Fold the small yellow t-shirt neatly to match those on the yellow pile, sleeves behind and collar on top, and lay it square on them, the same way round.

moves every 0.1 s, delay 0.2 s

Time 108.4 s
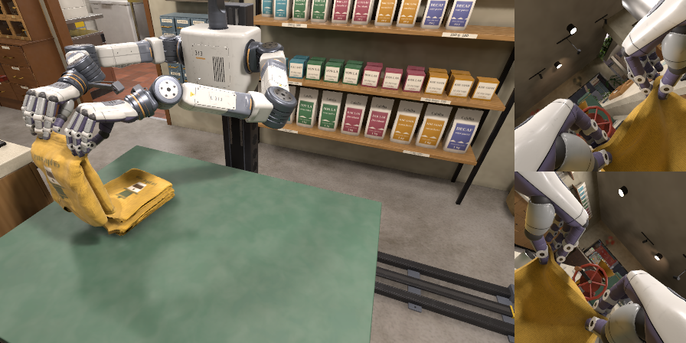C535 R378579401478573436508436424002t521539625i522556627m509554627r488547622l473549609e344567522 L405580385452574452561567542002t514464624i522447626m504446628r487451623l472451609e514585452

R503516506 L504515505499500501500
R504514508499500501500 L504514507
R505513509499500501500 L505514509499500500500
R505509510498500501500 L506510510498500500500
R507507512 L507507512499500501500
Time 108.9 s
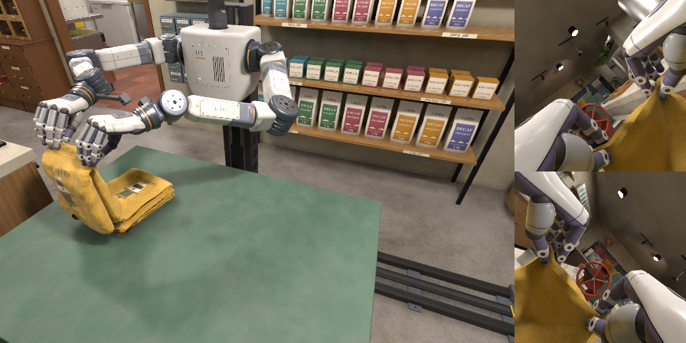C535 R379587404477572435508435425002t521539625i522556627m509554627r488547622l473549609e343573524 L406588388451572451560569542002t514464624i522447626m504446628r487451623l472451609e517592453

R508506513 L508505513499500501500
R508505514499500501500 L509504514e513508504
R508504514 L509504514499500501500e513507504
R508504515 L509505514
R508504514499500500500 L508504514
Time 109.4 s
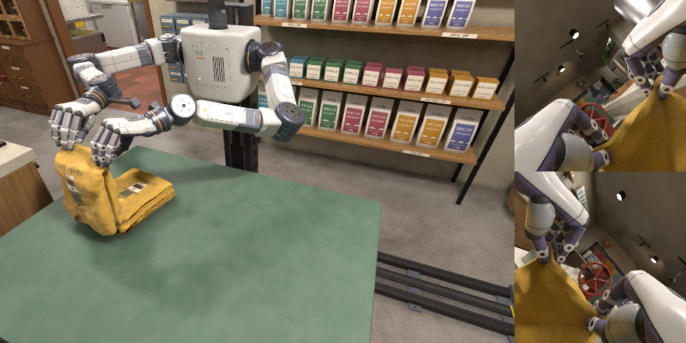C535 R383591410476570433509433426002t521539625i522556627m509554627r488547622l473549609e341577526 L410591394451571449559570540002t514464624i522447626m504446628r487451623l472451609e522598456

R508504514e496502506 L508504514499500500500
R508504514 L508503514
R508504514500500501500 L508504514
R508505513499500501500 L508504513499500500500
R507505513 L508506512
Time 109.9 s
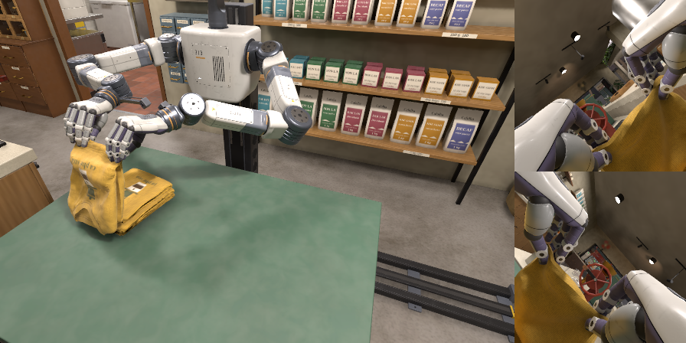C535 R387593417476569432509432427002t521539625i522556627m509554627r488547622l473549609e339578529 L414593401450570448559571539002t514464624i522447626m504446628r487451623l472451609e528602458

R507507512 L508507512499500501500
R507508512 L507508512
R507508512 L507508512
R506507510499500501500e499503502 L506507510
R505507508 L505507508
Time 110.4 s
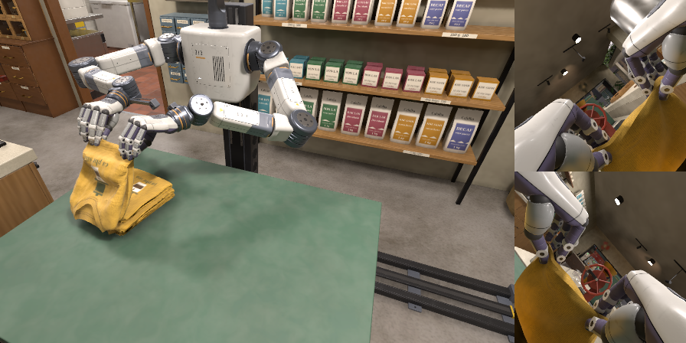C535 R391597424475569432510431428002t521539625i522556627m509554627r488547622l473549609e338582531 L418597409450568447558572538002t514464624i522447626m504446628r487451623l472451609e533607462

R503505506 L503505506
R502504504 L502504504499500501500
R501502502
hold
R500500500 L501500500
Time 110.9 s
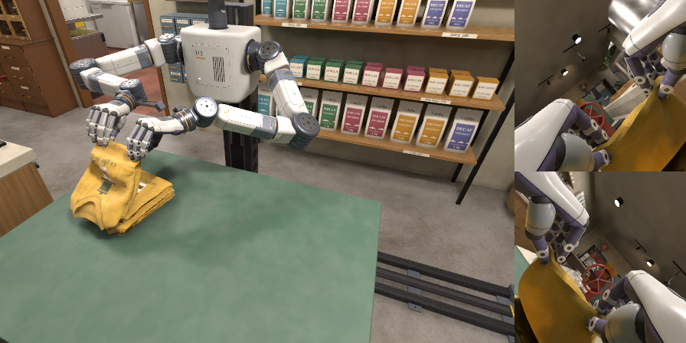C535 R393600428475568431510431428002t521539625i522556627m509554627r488547622l473549609e338584532 L420600413450568447558572538002t514464624i522447626m504446628r487451623l472451609e536610464

hold
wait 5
R501501502 L501501502
R503503504 L503503504
R504506506499499500500 L505506506
R506508508 L506508508
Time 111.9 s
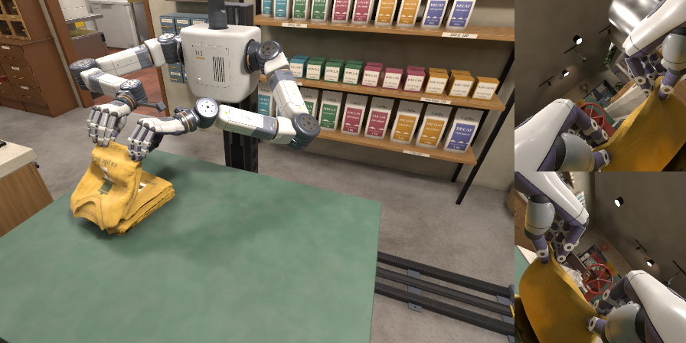C535 R394600429475568431510431428002t521539625i522556627m509554627r488547622l473549609e338584532 L420600413449568447557573538002t514464624i522447626m504446628r487451623l472451609e536611464

R507510509 L507509509499499500500
R507511509499500501500 L507511509
R507512509 L507512509499500501500
R507513509499499501500e500506502 L507513509499500501500e510508509
R506513508 L507513509499499501500
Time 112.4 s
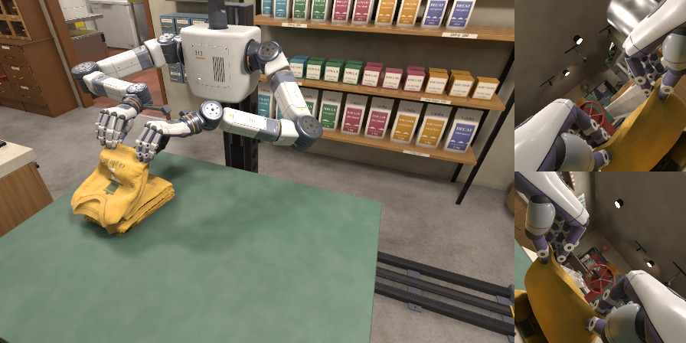C535 R397604433475567430511430429002t521539625i522556627m509554627r488547622l473549609e338588533 L423605417450567446557573538002t514464624i522447626m504446628r487451623l472451609e540615468

R505513507 L507513508
R505514507499499500500 L506514508
R505514507 L505514507499500500500
R505515507499500501500 L505515507
R504515506499500501500 L505515506499500501500
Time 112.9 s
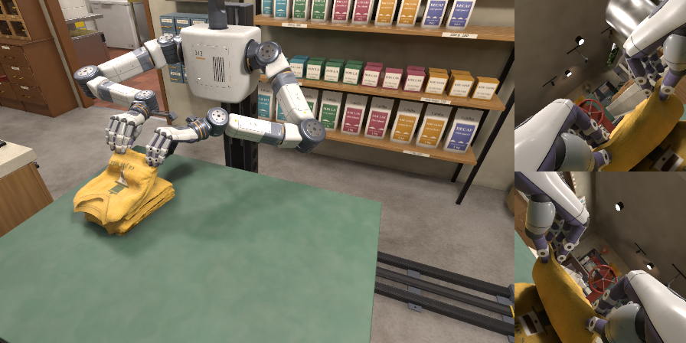C535 R400611437476566429513429430002t521539625i522556627m509554627r488547622l473549609e338592534 L427612422450566444556574537002t514464624i522447626m504446628r487451623l472451609e544620473

R504516505 L504516506499500501500
R503516505499500501500e502509502 L503516505499500501500
R502517505e503508501 L502516505499500501500
R502516504499500500500e502508502 L503516504
R502515504499500500500e503509502 L502515504499500501500
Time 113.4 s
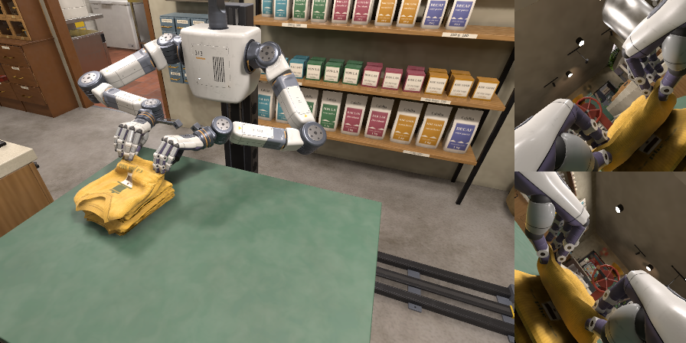C535 R402620440475564428514428431001t521539625i522556627m509554627r488547622l473549609e339598535 L429620425449565443555575536002t514464624i522447626m504446628r487451623l472451609e546626480

R502514503498500501500e503509502 L502515503498500500500
R501511502 L501512502
R501508501 L501507501
R500504500 L501503500500500501500
L500501500
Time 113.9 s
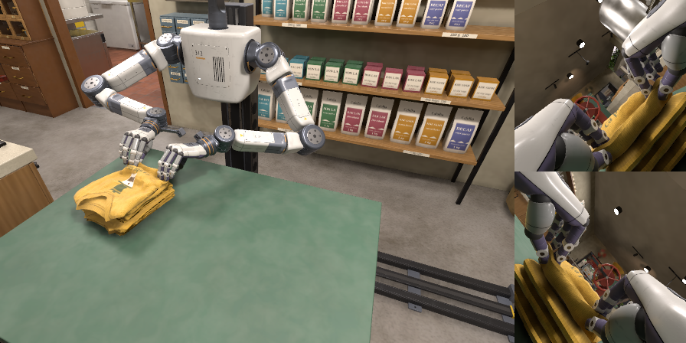C535 R403627442474562426514427433001t521539625i522556627m509554627r488547622l473549609e341602536 L430627427449563442555576534002t514464624i522447626m504446628r487451623l472451609e547631486

hold
hold
hold
R500500500
hold
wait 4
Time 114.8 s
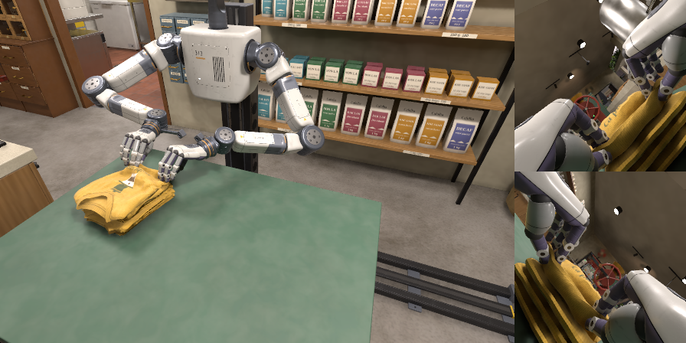C535 R403628442474563426514427433001t521539625i522556627m509554627r488547622l473549609e341603537 L430628427448563442554577534002t514464624i522447626m504446628r487451623l472451609e547632487

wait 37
R500500501t500541477i496472487m496486492r500501500l499502501 L501500500t507459478i497526487m501515491r500500499l500498500
R500499501t497522489i498486494m495497497r499508500l498509502 L501499501t504477490i499509496m500504495r499492500l499492501
R501499502t495496498i499505498m497509499r499519500l499519501 Lt502502499i500492499m500490497r500485500l499481501
R501499502t494484500i499513498m498512498r499521500l500521500 L501499502t501514500i499484499m501489497r500483500l500479500
R501499502t495482500i499515498m498515498r501516500 L502499503t501517501i499481499m500485499r501487499
R502498503t496483500i499514498m498511499l501507499 L502498503t500515501i499485498m500489500r501491499l501493499
R503498504t499494500i500505500m499505500l501503499 L502498503t500505500i500496499m500495500l501497499
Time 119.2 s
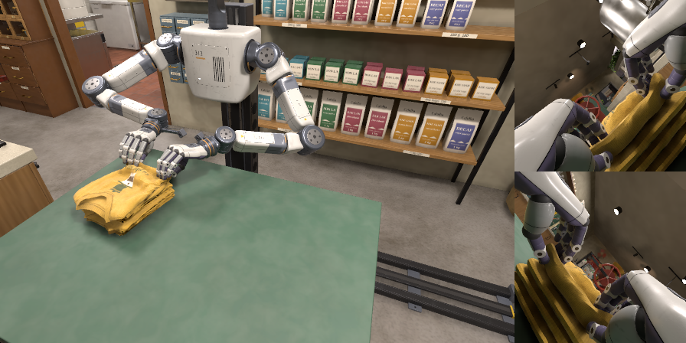C535 R403628443474562426514427433018t516531624i521564626m505564625r487566622l472568610e341603537 L430628428448563442554577534018t515469624i521436626m504437625r487436622l471432610e547631487

R503498504t501500500i500499500 L502498504t500499500i500502500r500497500
R503498505t501503501m500499501 L503498505t500498500m500501500
R503498506 L504497506
R504497507t500501500m500499500 L504497507i500501500
R505497508 L504497508
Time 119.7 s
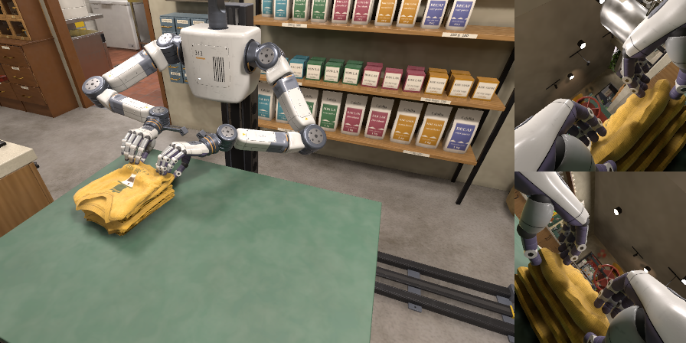C535 R405627445474562426514427433034t515522624i521571625m504571625r488570622l473573609e341603537 L432627430448563442554577534033t515477624i521429625m504429625r488429622l473428609e549631488

R505497509501500499500 L505496509501500499500
R506496510502500499500e499497498 L506496509e508493497
R506495510503500499500 L507495510502500498500e509491495
R506494510504500498500 L507494510504500498500e508490495
R504491511505500497500 L508491509505500497500e508486492
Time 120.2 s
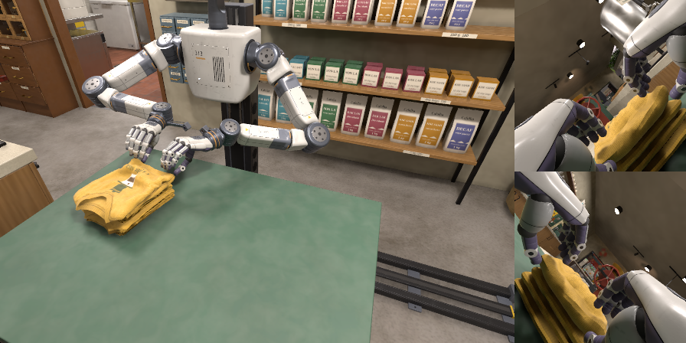C535 R407625450475564427514428432032t515523624i521571625m504570625r488570622l473573609e341603537 L434625434449564443555576535033t515477624i521429625m504429625r488429622l473427609e552630488

R502488511506500496500 L508488508506500497500e508482488
R498484510508500496500 L509484505508500496500e508477484
R495480508509500495500 L510480502510500495500
R491476507511500494500 L512476498511500493500
R488475505512500493500 L513475495512500492500
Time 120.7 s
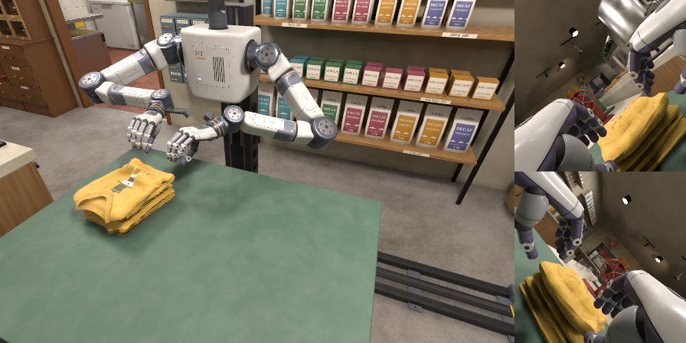C535 R408619455479573435509436424032t515523624i521571625m504570625r488570622l473573609e339599537 L439619439453573450559568544033t515477624i521429625m504429625r488429622l473427609e556622483

R485474503513500492500 L512474492513500492500
R483475501514500492500 L510475489515500492500
R482476499515500492500e489469510 L509476488515500492500
R483479497515500492500e492471508 L508478487515500492500
R486482497514500492500 L506482488514501492500
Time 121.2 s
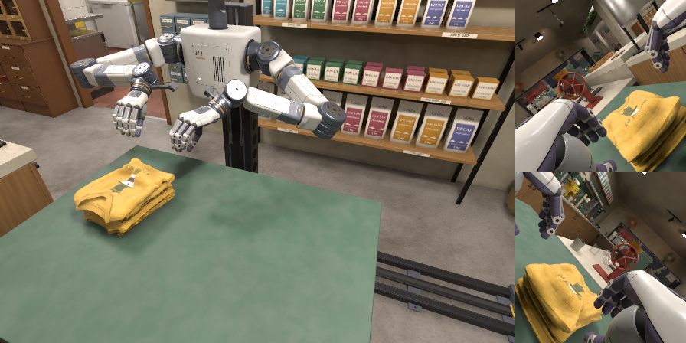C535 R401606458490588454502454411032t515523624i521571625m504570625r488570622l473573609e333585541 L446606436465588470567547558033t515477624i521429625m504429625r488429622l473427609e558604472

R489485497513500492500 L504485490512501493500
R491490498510500494500 L502490493510500495500
R494494498507500496500 L501494495507500496500
R497497499 L501497497504500498500
R499499500501500499500
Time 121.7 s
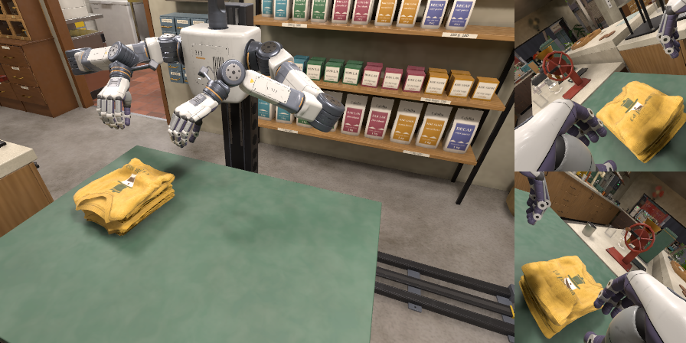C535 R395599457501597475498475403032t515523624i521571625m504570625r488570622l473573609e330575544 L449599431475596490572525565033t515477624i521429625m504429625r488429622l473427609e553594465

R500500500
hold
hold
Rt515505500i501512501m500505502r500501500
Rt540526492i502533498m500523504r499512502l498504500
Rt551546477i504556485m500557496r498532500l494517498
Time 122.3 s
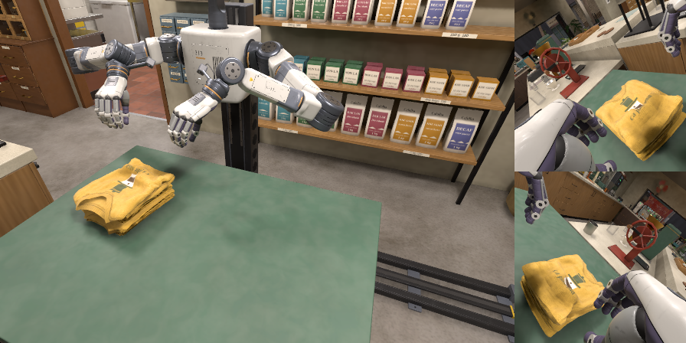C535 R395598457503597477497477403032t515523624i521571625m504570625r488570622l473573609e330574544 L449598431476597492572523566033t515477624i521429625m504429625r488429622l473427609e552593464

Rt537561461i505558474m500572480r496560486l491533490
Rt503562454i504537478m501555477r496559476l490540481
Rt489540469m501529479r497537481l494530483
Rt485520485i501507493m501510490r499512491l497515489
Rt492504499i500505495m500505494r499507493l499507493
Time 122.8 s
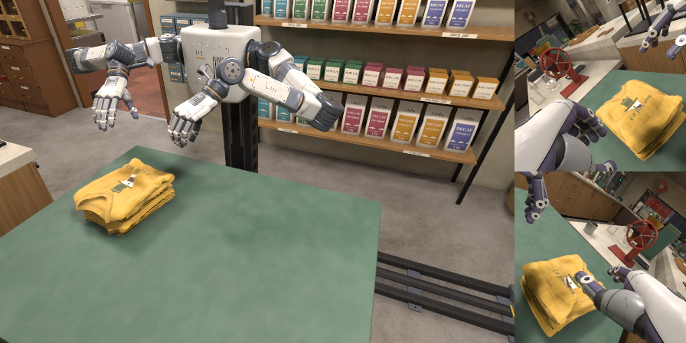C535 R395598457503597477497477403040t572584588i526636605m504643613r484626613l464604601e330574544 L449598431476597492572523566033t515477624i521429625m504429625r488429622l473427609e552593464

R500501500i500504496l499504495
R503503496500502500500t498500501
R508506491500504500500
R513510485499506501500
R517515481499508501500t500501499
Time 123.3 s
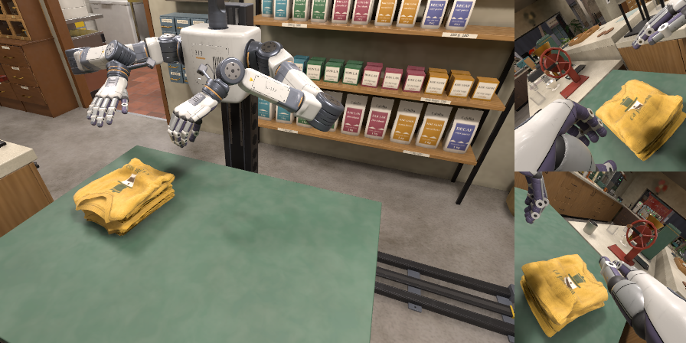C535 R395599456503597477496477403030t555603575i527643597m504653602r482644598l460622586e331574543 L449598431476597492572523566033t515477624i521429625m504429625r488429622l473427609e552593464

R520518478498510501500
R521520476498511502500e524507464
R521520476498512502500
R520519477498512502500 L500500500
R518519480498512501500
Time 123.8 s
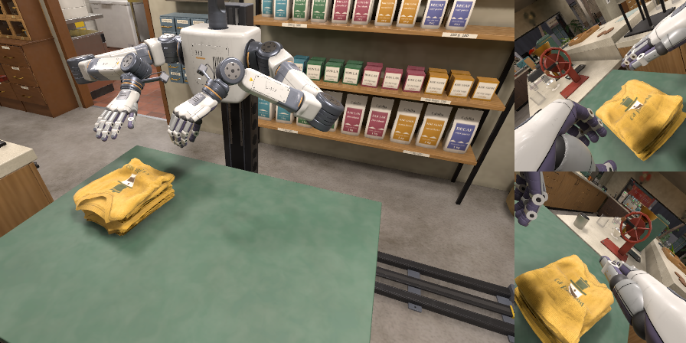C535 R404607446497597475482475405029t555604574i527643597m504653602r482644598l460622586e340578527 L449598431476597492572523566033t515477624i521429625m504429625r488429622l473427609e552593464

R515520482498512501500
R511520484498512501500
R509520486498512502500
R507519488498510502500
R504518490499507501500e515508491
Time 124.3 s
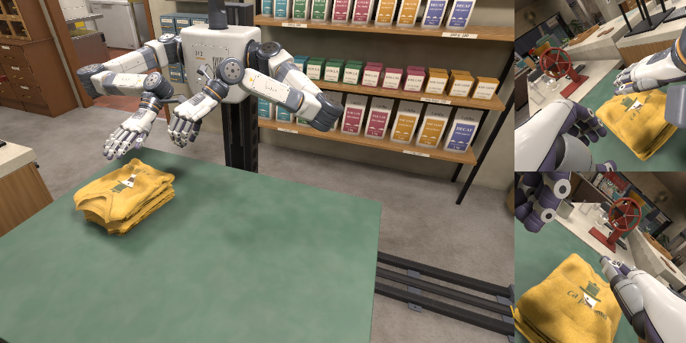C535 R413617436489596473462471412029t555604574i527643597m504653602r482644598l460622586e355584513 L449598431476597492572523566033t515477624i521429625m504429625r488429622l473427609e552593463

R502519492e509506495
R501518493
R500518493
R500518494
R501517496
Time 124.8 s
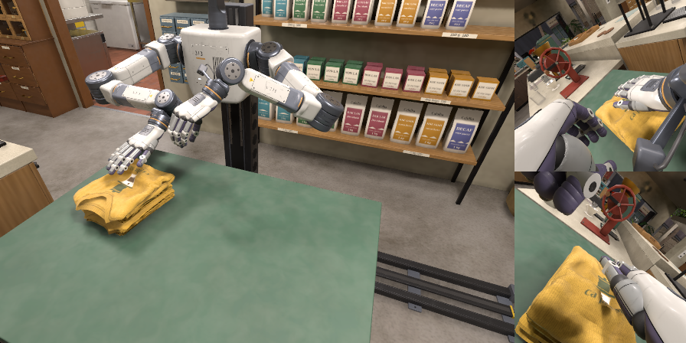C535 R415626431485595473453469417029t555604574i527643597m504653602r482644598l460622586e362589508 L449598431476597492572523566033t515477624i521429625m504429625r488429622l473427609e552593463

R501515498
R500514499
R499513500
R500511500
R500509500e501501500
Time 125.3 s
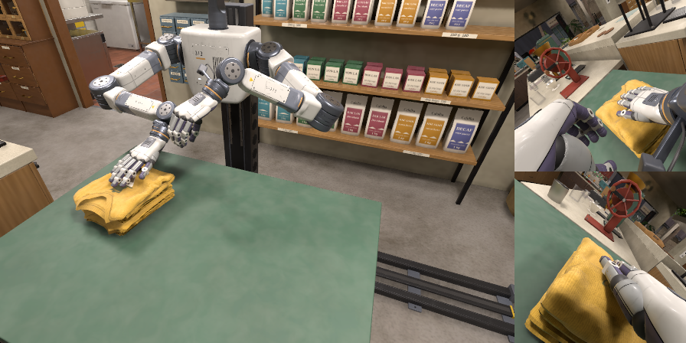C535 R415636429485595473453469417029t555604574i527643597m504653602r482644598l460622586e364593508 L449598431476597492572523566033t515477624i521429625m504429625r488429622l473427609e552593463

R500507500
R500504500
R499502499
R499501498
R498500497
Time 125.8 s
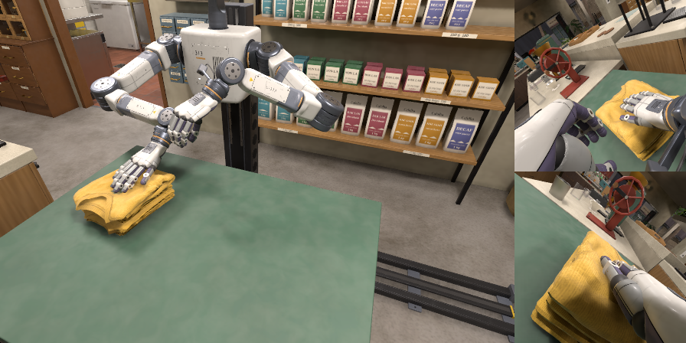C535 R415640429485595473453469417029t555604574i527643597m504653602r482644598l460622586e364595509 L449598431476597492572523566033t515477624i521429625m504429625r488429622l473427609e552593464

R498500496
R497500496
R498500496
R498500496
R498500496
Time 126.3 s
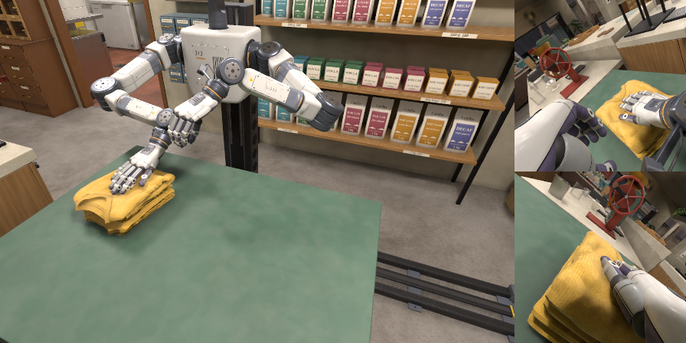C535 R414640427485595473453469417029t555604574i527643597m504653602r482644598l460622586e365595509 L449598431476597492572523566033t515477624i521429625m504429625r488429622l473427609e552593464

R498500497
R498500498
hold
R499500499
hold
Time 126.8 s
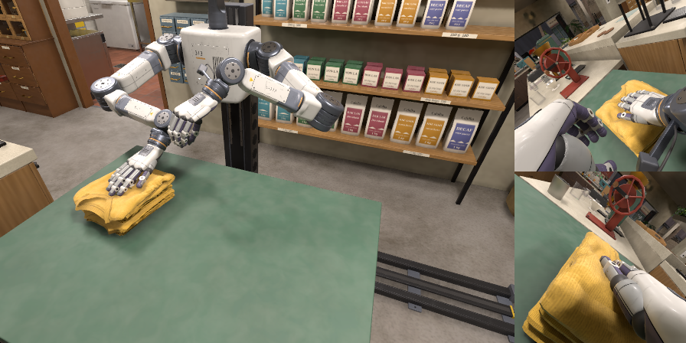C535 R413640425485595473453469417029t555604574i527643597m504653602r482644598l460622586e365595509 L449598431476597492572523566033t515477624i521429625m504429625r488429622l473427609e552593464

hold
R500501500
R500503500499500501500
R500505499498500501500
R500506499
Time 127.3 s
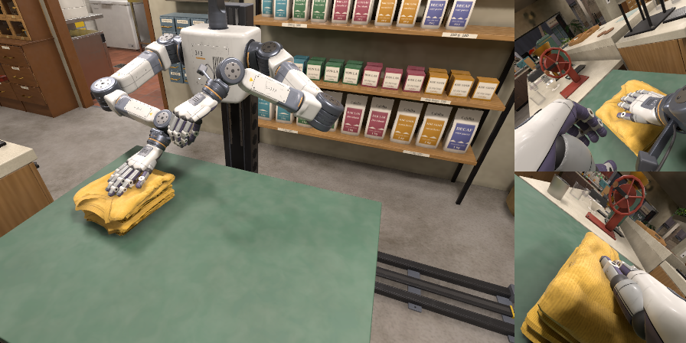C535 R413640425485595473453469417029t555604574i527643597m504653602r482644598l460622586e365595509 L449598431476597492572523566033t515477624i521429625m504429625r488429622l473427609e552593464

R500505499499500501500
R500505499499501501500
R499503499
R499502498
R498501497
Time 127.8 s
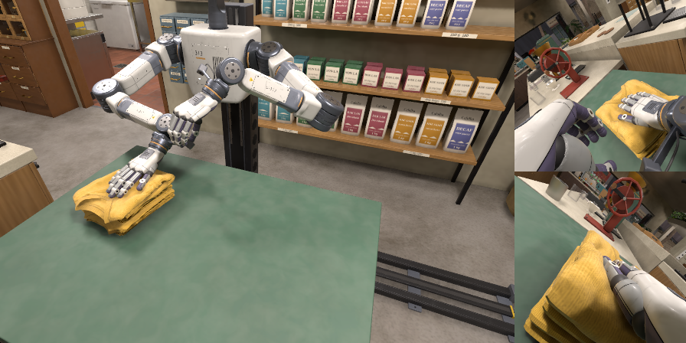C535 R412643425483594470453466419029t555604574i527644597m504653602r482645597l460623585e365596509 L449598431476597492572523566033t515477624i521429625m504429625r488429622l473427609e552593464

R498501497
R498500497
R498500497
R498500497
R498500496
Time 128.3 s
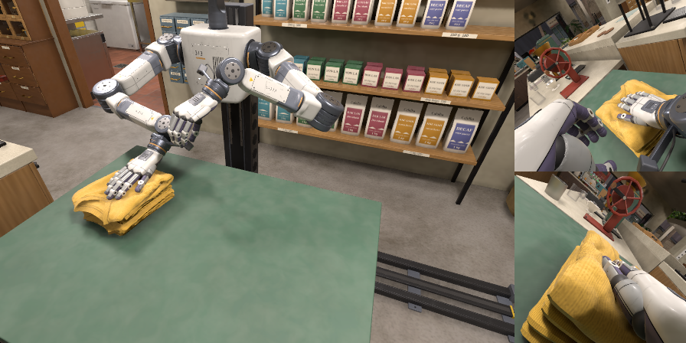C535 R412643423483594470453466419029t555604574i527644597m504653602r482645597l460623585e366596509 L449598431476597492572523566033t515477624i521429625m504429625r488429622l473427609e552593464

R498500497
R499500498
R499498499
R500496499
R500494500e498494499
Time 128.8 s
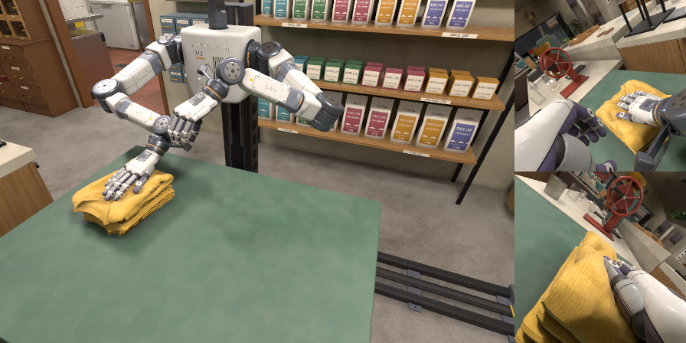C535 R411643422483594471453466419029t555604574i527644597m504653602r482645597l460623585e366596508 L449598431476597492572523566033t515477624i521429625m504429625r488429622l473427609e552593464

R500492500e497494500
R499489500e497493500
R499487501e497493500
R499486501e496492500
R498485501
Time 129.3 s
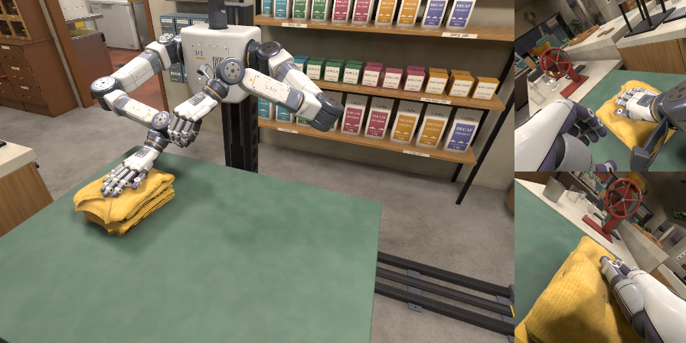C535 R411639422483594471453466419029t555604574i527644597m504653602r482645597l460623585e365594508 L449598431476597492572523566033t515477624i521429625m504429625r488429622l473427609e552593464

R497484502501500499500
R495484504502500499500
R493484507502500499500
R492483509502500499500
R490484511502500499500
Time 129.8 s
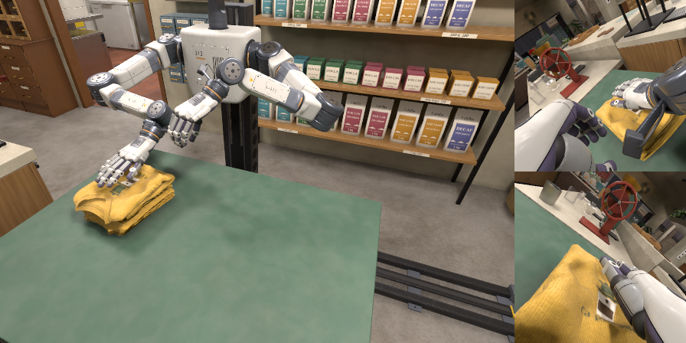C535 R409630423484595472453468418029t555604574i527644597m504653602r482645597l460623585e363590508 L449598431476597492572523566033t515477624i521429625m504429625r488429622l473427609e552593464

R488483512502500499500
R485482515502500499500e483488511
R485482517502499498500e481486513
R484482518502500498500
R483482518502500499500
